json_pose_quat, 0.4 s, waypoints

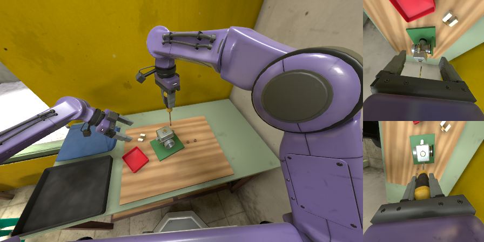R 529 21 319, 0 0 -100, 83 56 0, 30. L 487 212 198, 9 -64 -76, 99 15 0, 85. Base. Camera 129 -5 639, 67 -5 -74, -7 -100 0
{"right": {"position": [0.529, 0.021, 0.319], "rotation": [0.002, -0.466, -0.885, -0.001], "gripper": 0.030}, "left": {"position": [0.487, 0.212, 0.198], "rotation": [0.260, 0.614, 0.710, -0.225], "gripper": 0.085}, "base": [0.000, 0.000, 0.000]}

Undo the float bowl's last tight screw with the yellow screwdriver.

{"right": {"position": [0.532, 0.012, 0.319], "rotation": [0.002, -0.728, -0.685, 0.001], "gripper": 0.000}, "left": {"position": [0.487, 0.213, 0.198]}}
